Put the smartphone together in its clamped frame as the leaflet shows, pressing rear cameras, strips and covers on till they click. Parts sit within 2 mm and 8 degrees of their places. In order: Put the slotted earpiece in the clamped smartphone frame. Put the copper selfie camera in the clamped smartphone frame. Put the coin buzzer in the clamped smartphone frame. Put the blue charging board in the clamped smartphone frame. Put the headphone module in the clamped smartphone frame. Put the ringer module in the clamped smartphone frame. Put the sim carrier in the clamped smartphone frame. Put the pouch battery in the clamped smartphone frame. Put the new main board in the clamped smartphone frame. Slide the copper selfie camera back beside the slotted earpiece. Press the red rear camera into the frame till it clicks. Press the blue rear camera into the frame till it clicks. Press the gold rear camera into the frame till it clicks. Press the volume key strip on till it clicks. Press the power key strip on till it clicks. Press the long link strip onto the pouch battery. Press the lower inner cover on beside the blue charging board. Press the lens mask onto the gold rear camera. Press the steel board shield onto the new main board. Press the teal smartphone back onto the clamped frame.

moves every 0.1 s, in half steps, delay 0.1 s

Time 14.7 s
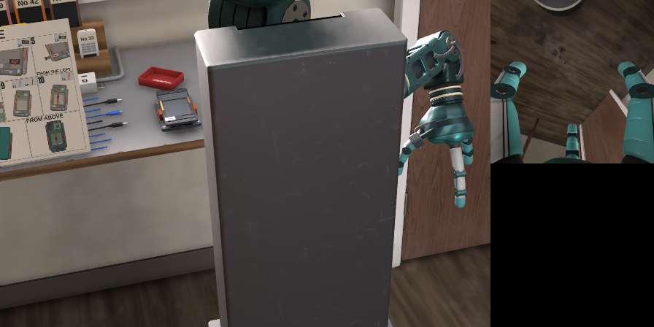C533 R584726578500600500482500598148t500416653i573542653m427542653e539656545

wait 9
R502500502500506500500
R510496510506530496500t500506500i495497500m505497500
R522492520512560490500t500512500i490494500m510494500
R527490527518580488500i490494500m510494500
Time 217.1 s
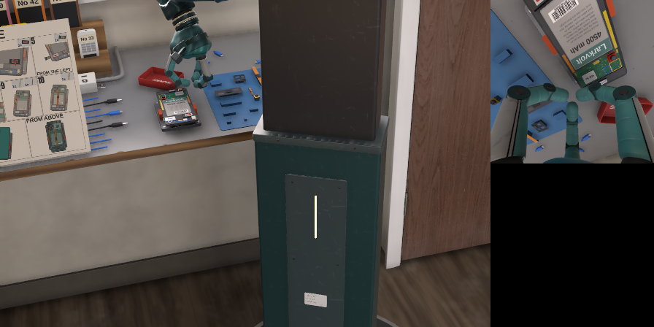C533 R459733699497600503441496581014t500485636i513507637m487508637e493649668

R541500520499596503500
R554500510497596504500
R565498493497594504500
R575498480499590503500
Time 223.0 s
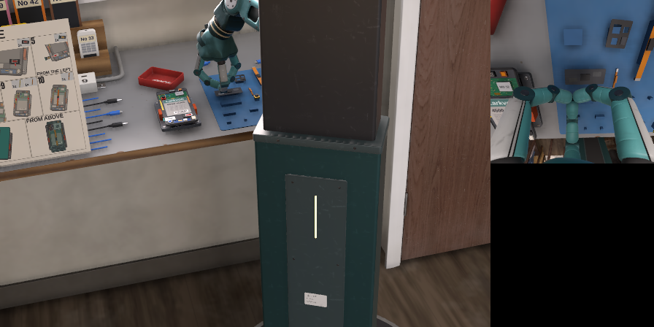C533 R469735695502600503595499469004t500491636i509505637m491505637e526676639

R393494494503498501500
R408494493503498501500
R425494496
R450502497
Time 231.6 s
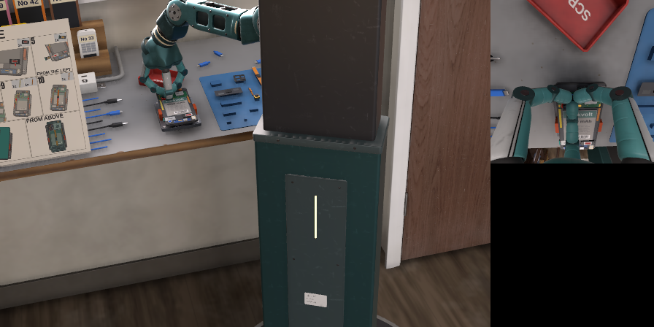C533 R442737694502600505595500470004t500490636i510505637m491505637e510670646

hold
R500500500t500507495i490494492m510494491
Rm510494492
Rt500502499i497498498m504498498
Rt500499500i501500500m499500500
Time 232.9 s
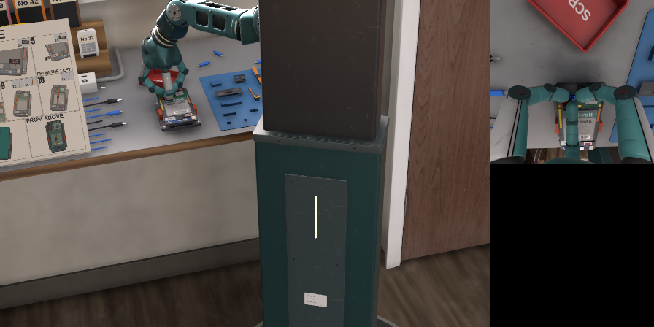C533 R442737694502600505595500470013t500486636i513508636m487508636e510670646

R500494500i500500501
R502490499500498500500t500498500i501500500m498501500
R515486499500494500500m499500500
R531484501500488500500t500498500i500500499
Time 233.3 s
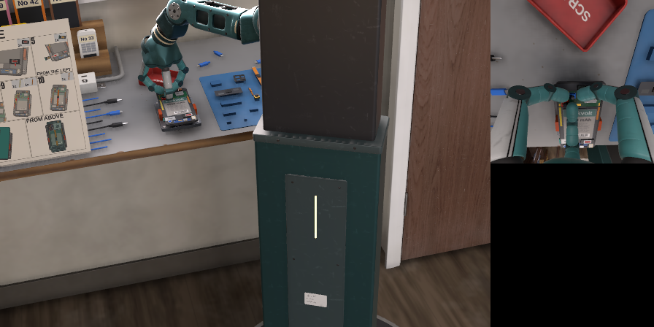C533 R442736694502600505596500471016t500486636i514508637m485508637e510670646

R555488500497478499500
R578494500497468499500m501500500
R596496501497462499500
R605494501497458499500
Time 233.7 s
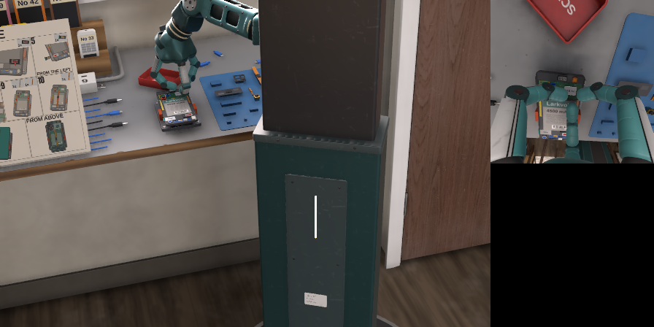C533 R453734694501600504599499485017t500484636i514508636m485509637e518673644

R606494500496456500500
R606496500496456500500
R605496501496456497500
R598496502496458497500
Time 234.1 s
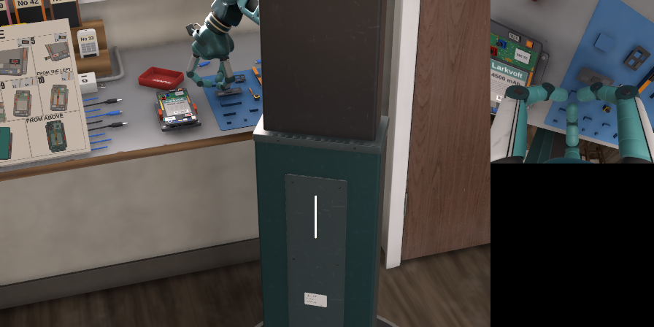C533 R478732693499600502598500520017t500484636i514508636m486508636e531676639

R585496501496466497500
R569500500496472497500
R547508500496480497500
R527514500499490498500
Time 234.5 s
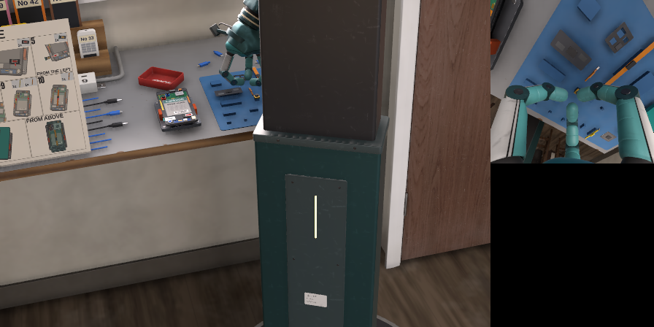C533 R493732693499600501591501541017t500484636i514508636m486508636e533677639

R512510501499496498500
hold
hold
hold
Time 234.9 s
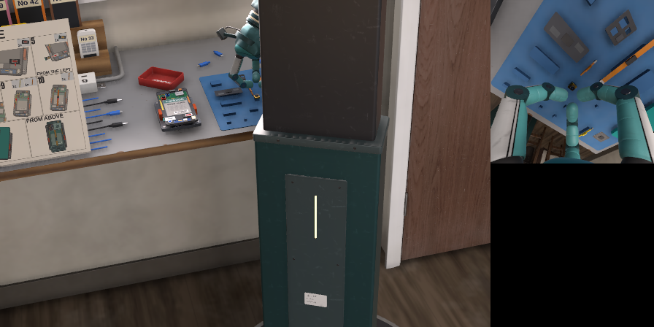C533 R497734693500600500589500546017t500484636i514508636m486508636e534676639

R500514500
R500528500
R500532500
R500528500
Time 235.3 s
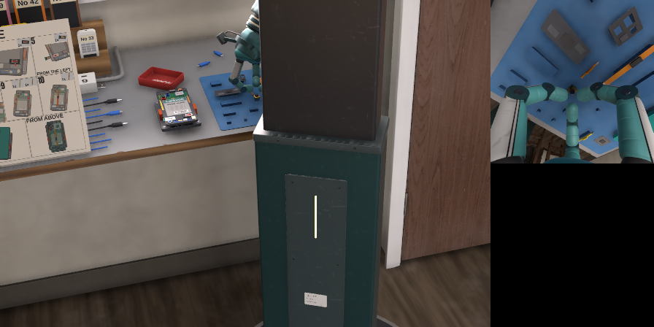C533 R497737693500600500589500546017t500484636i514508636m486508636e534676639

R500522500
R500514500
R500508500
hold
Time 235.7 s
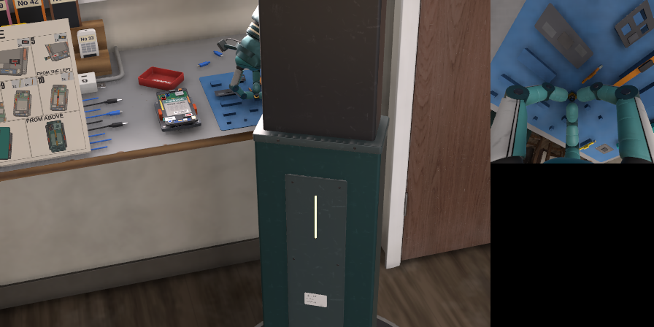C533 R497742693500600500589500546017t500484636i514508636m486508637e534676640

hold
Rt500503500i498499500m502499500
Rt500505500i496498500m504497500
hold
Rt500504500i496498500m504497500
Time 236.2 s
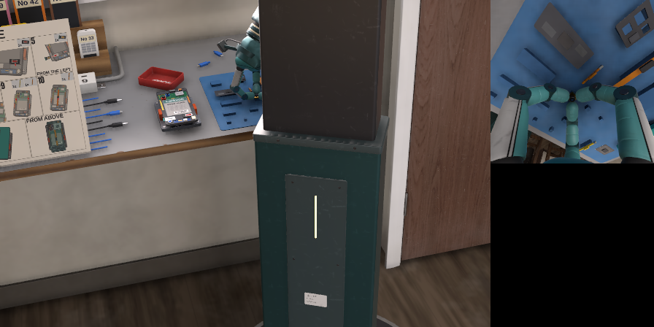C533 R497742693500600500589500546011t500487637i512507637m488507637e534676639

Rt500500499i499499499m502499499
Rt500502498i496498497m504498497
Rt500503497i495497496m505497496
R500498500
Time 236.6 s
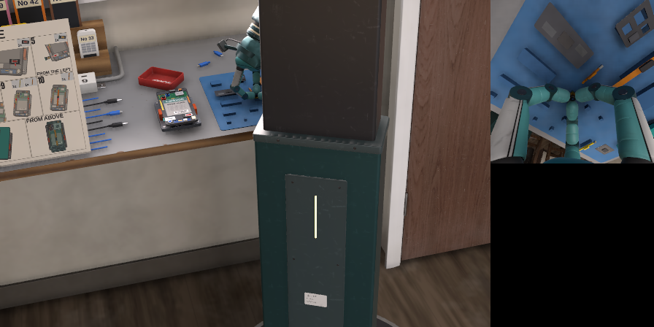C533 R497742693500600500589500546011t500487637i512507637m488507637e534676639

R500494500
R500490500
R500488500
R500488500
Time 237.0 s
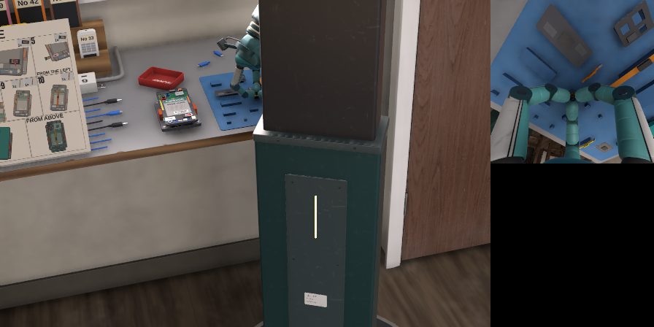C533 R497740693500600500589500546011t500487637i512507637m488507637e534676639

R500488500
hold
hold
hold
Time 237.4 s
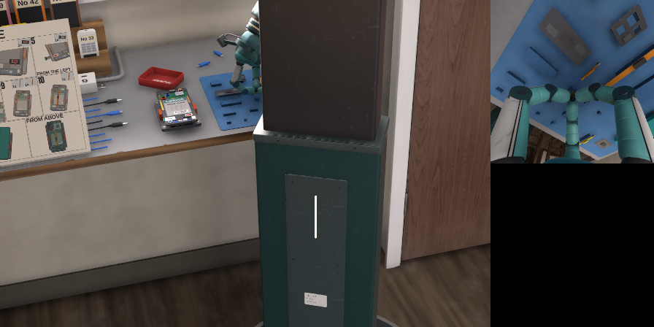C533 R497738693500600500589500546011t500487637i512507637m488507637e534676639

R482496500t500504497i493496495m507496495
R460492499t500505497
R436492500m507496494
R416492500
R401492501
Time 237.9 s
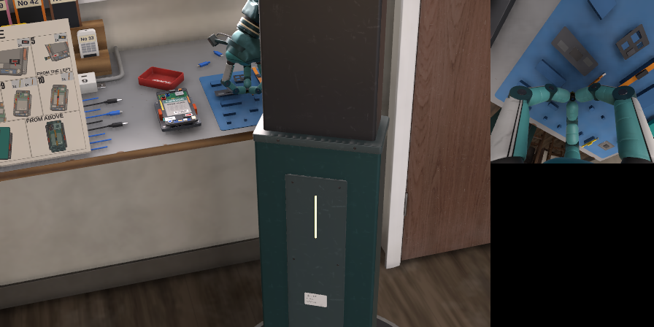C533 R487737693500600500589500546011t500487637i512507637m488507637e530675643

R394492500
R388492498
R388490498
R393490498
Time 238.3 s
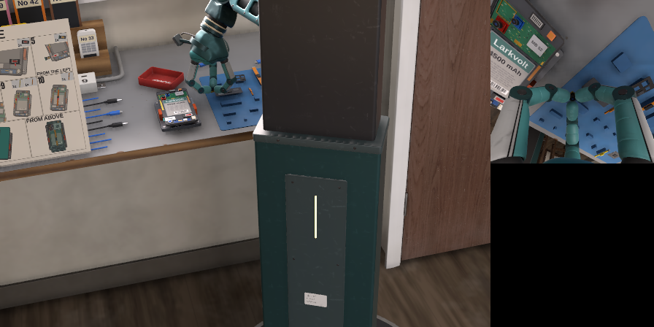C533 R467736693501600500589499546011t500487637i512507637m488507637e521672648

R400490499
R413492499
R429496501
R453504500
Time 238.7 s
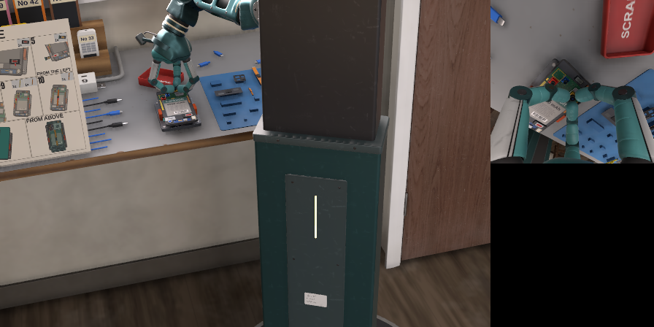C533 R444734693501600500589500546011t500487637i512507637m488507637e505664657

R473508500
R490506498
hold
hold
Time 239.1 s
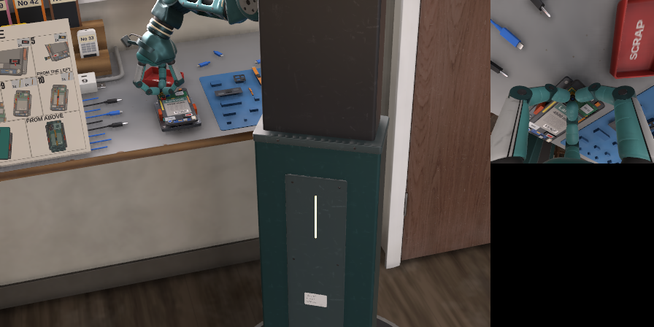C533 R439735693500600500589500546011t500487637i512507637m488507637e502662658

R502504499
R502510499
R500510500
R500508500
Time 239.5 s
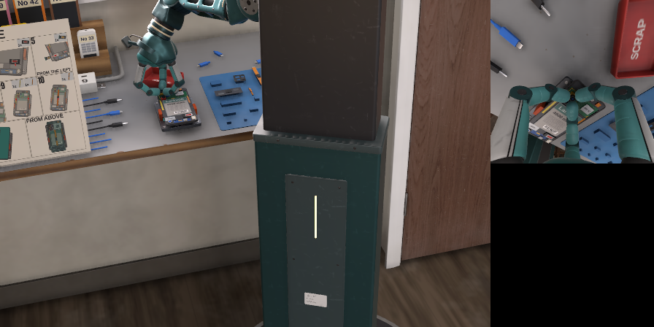C533 R439736693500600500589500546011t500487637i512507637m488507637e502662658

hold
hold
R500502500
Rt500504498i494497496m505497497
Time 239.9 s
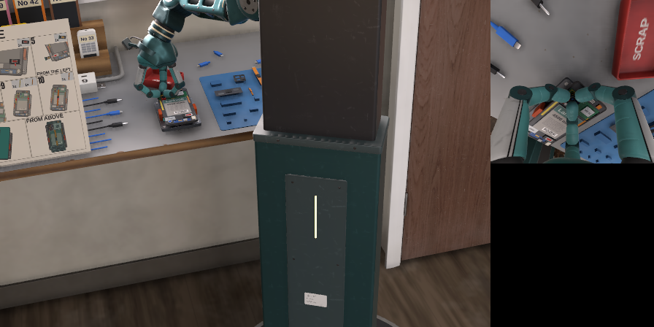C533 R439737693500600500589500546011t500487637i512507637m488507636e502661658

R500502500t500501499i498499499m502499499
Rt500499500i501500500m499500500
Rt500498500i501501500m499501500
Rt500498500i502501500m498501500
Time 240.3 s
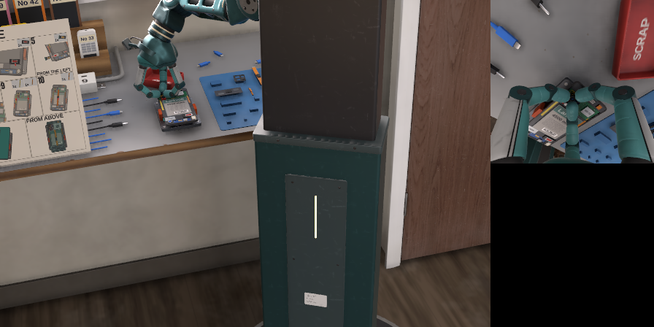C533 R439737693500600500589500546012t500486637i513507637m488507636e502661658

Ri501501500
hold
R500496500
R500492500
R500490500t500499500
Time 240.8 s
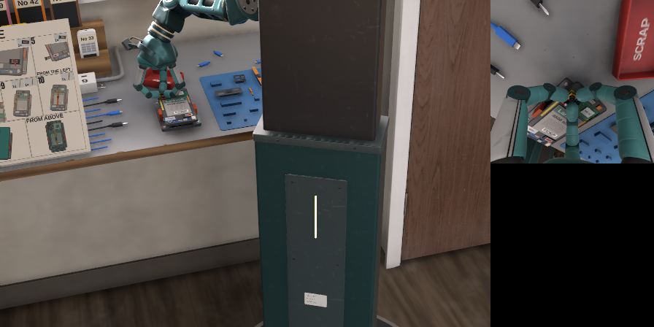C533 R439737693500600500589500546014t500485637i514508637m487508636e502661658

R500488500
R500482500
R502476499
R502476499
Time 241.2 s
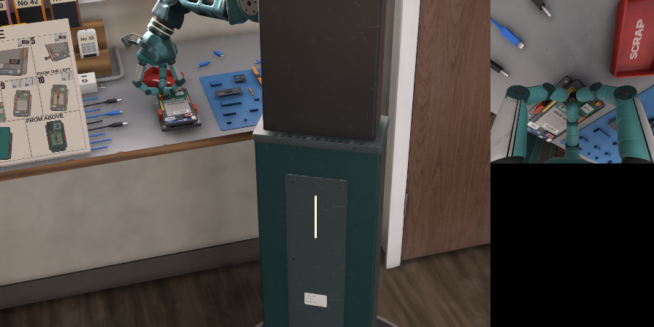C533 R439734693500600500589500546015t500484637i514508637m486508636e503662657

R500482500
R500490500
hold
hold
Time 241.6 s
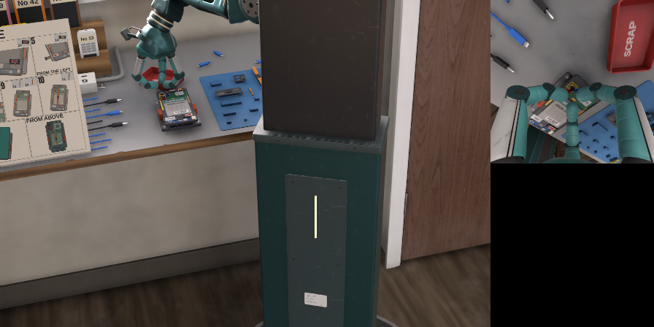C533 R439730693500600500589500546015t500484637i514508637m486508636e503663657

hold
R500510500t500505500i496497500m504498500
R500518500
R500522500t500505500i495497500m504498500
R498520501t500505500i495497500m504498500
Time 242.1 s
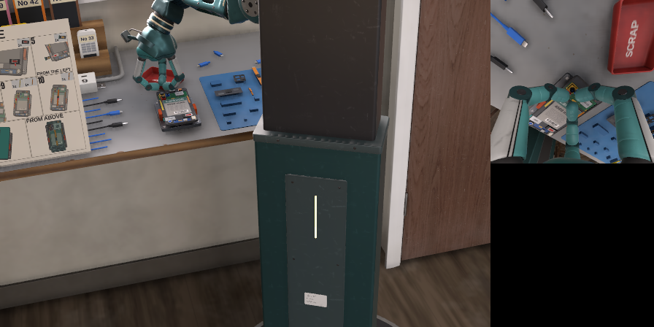C533 R440732693500600500589500546009t500488637i511506637m488507636e503662657

R498514501t500505500i495497500m504498500
R500508500t500505500i495497500m504498500
R500508500t500504499m504497500
R502512499t500505496i494496495m505497496
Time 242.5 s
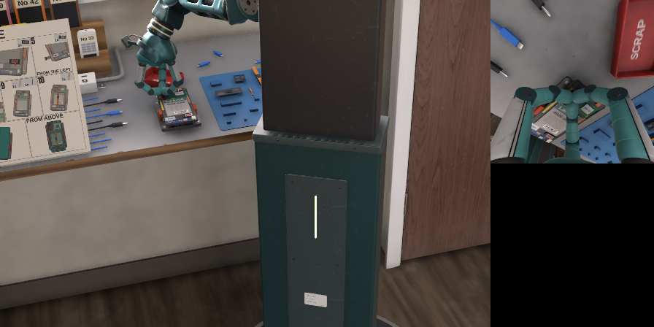C533 R439735693500600500589500546000t500492638i507504638m492505637e502662658

R502516499t500513490i484491485m515491486
R502518499t500520483i476486474m522487475
Rt500520483i475485473m524486474
hold
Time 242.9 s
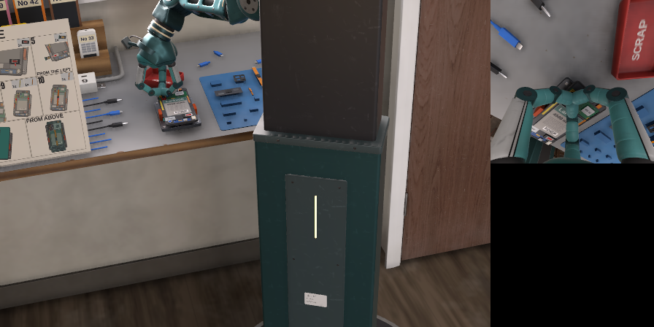C533 R439736693499600500589500546000t500494635i506503635m494504635e502661658

R503506501
R503502501
R502498499
R502494499
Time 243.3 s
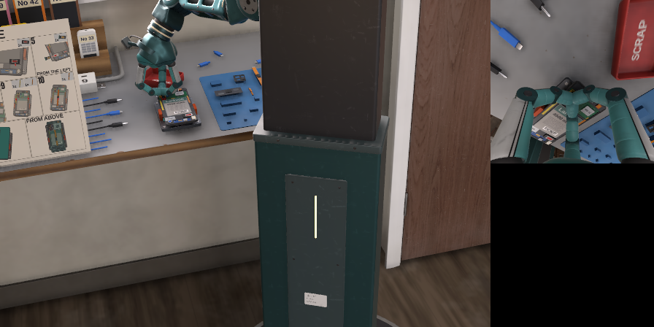C533 R439736693500600500589500546000t500494636i506503636m494504636e502662658

hold
R502498499
R500502500
R500504500
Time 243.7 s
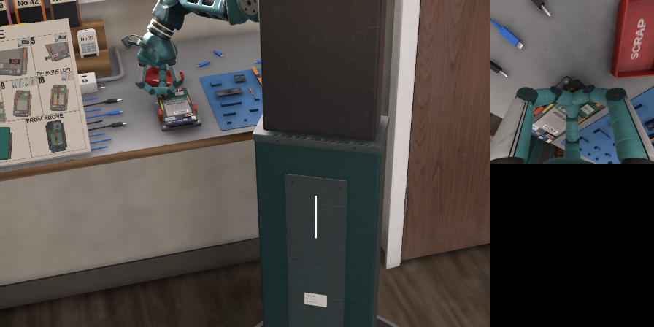C533 R439736693500600500589500546000t500494636i506503636m494503636e502662658

hold
R500502500
Ri476486473m523487474
Rt500517486i478487478m521488479
Rt500514489i481489483m517490484
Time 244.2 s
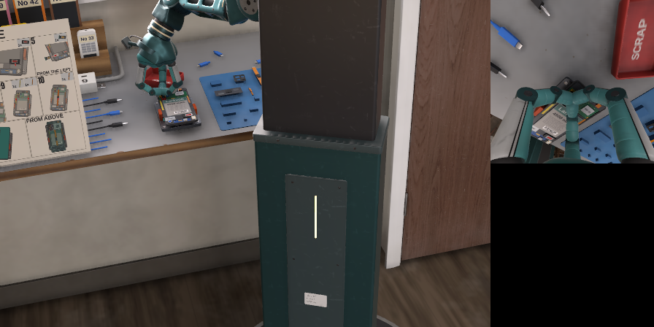C533 R439736693500600500589500546000t500494636i506503636m494503636e502662658

R500496500t500510492i485492488m513493489
R503490501t500508494i488493490m510494491
R515486499t500505496i492496493m507496494
R533484495500502500500t500497499i501500498m499500498
R558490492500506500500t500492500i506504500m494503500
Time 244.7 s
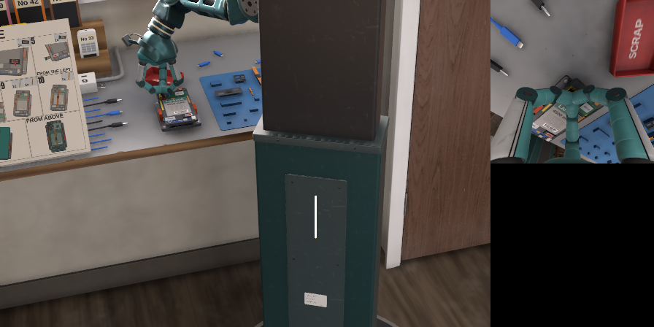C533 R440734693500600500589500546000t500494636i506503636m494504636e503663657

R582496490502508499500i507504500m494504501
R601498489502508499500
R609498487500508500500
R611500487499508498500t500499500
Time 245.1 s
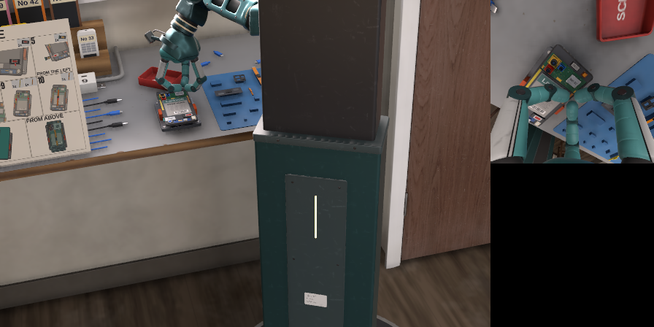C533 R459732691499600501591500541012t500486636i512507636m488507636e521673646

R611500487499510498500
R612500488499510498500
R612500488499508498500
R609500487499508498500
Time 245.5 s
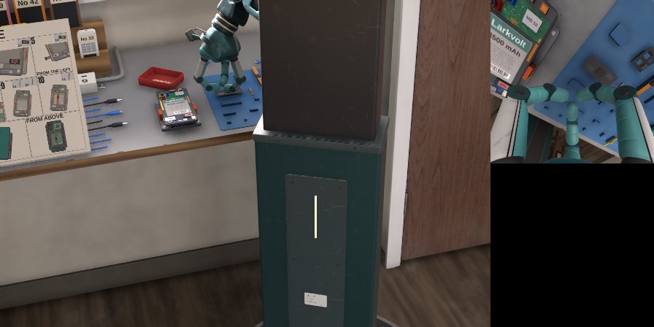C533 R483732688499600500594500535013t500485636i513508636m487507637e533677635

R611500487499510498500
R612500488499510498500
R610500489499508498500
R606500489501508497500
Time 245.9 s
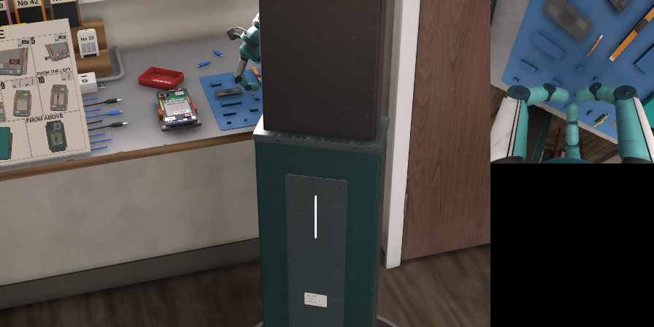C533 R506732685499600500596501528013t500485636i513508636m487507637e539678625

R601500489501508497500
R589500491499508498500
R573500491499506498500
R548508495
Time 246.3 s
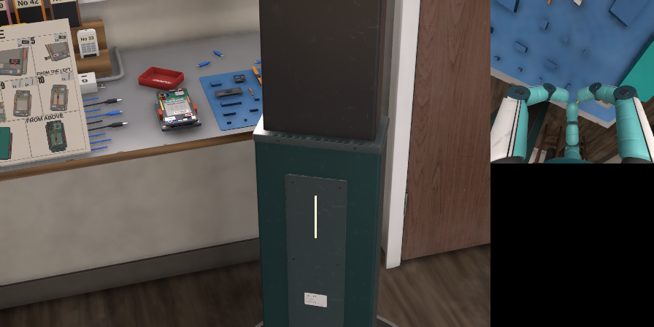C533 R524732682499600500597501523013t500485636i513508636m487507637e539678621

R528514498499502498500
R511512499
hold
hold
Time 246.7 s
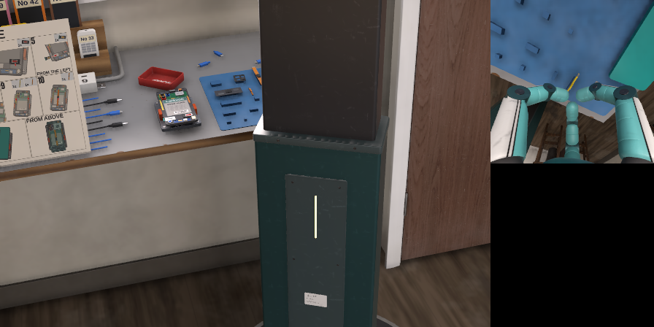C533 R531733681499600500598501521013t500485636i513508636m487507637e539678620

hold
R501514502
R500526500501500497500
R500530500
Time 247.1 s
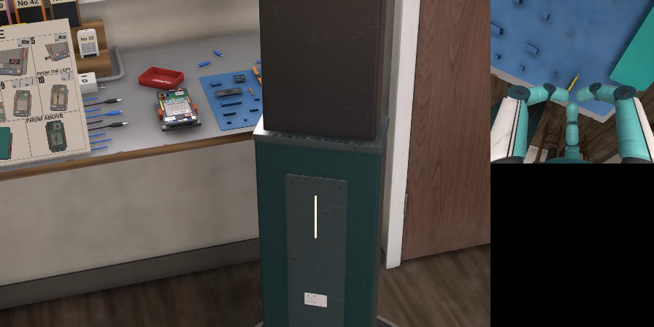C533 R531735681500600500598500522013t500485636i513508636m487507637e539678620

R500528500
R500522500
R500514500
R500508500
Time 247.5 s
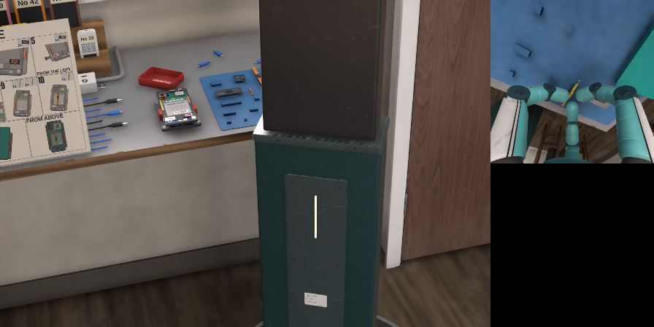C533 R531741682501600500598499522013t500485636i513508636m487507637e539678620

hold
hold
R500500500t500503500i498499500m503499500
Rt500505500i496498500m504497500
hold
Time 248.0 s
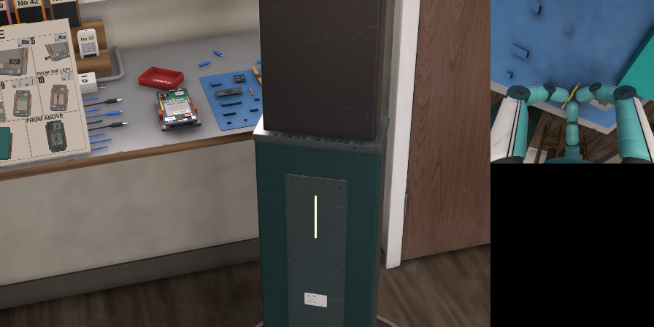C533 R531741682501600500598499522011t500486636i512507636m488507637e539678620

Rt500505500i496498500m505497500
Rt500504500i496498500m505497500
Rt500499500i496497500m500500499
Ri495497499
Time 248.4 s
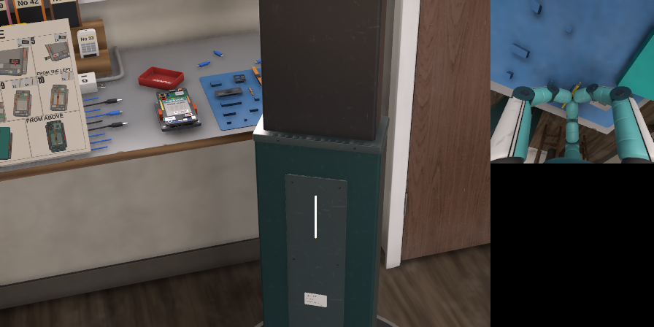C533 R531741682501600500598499522004t500490637i509505637m492505638e539678620

Rt500502498i498499498m503498497
Rt500505498i497498497m506497497
Rt500505498
hold
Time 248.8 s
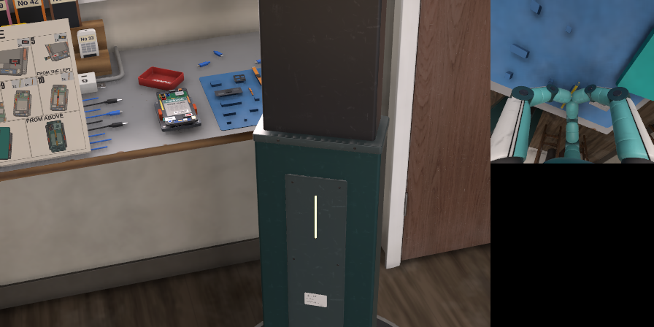C533 R531741682501600500598499522003t500489637i508504637m492504637e539678620

R500498500
R500496500
R500490500
R500488500
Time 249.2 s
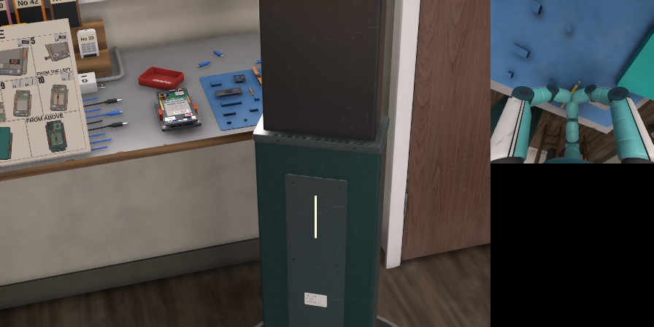C533 R531741682501600500598499522002t500489637i508504637m493504637e539678620

R500488500
R500488500
R500492500
hold
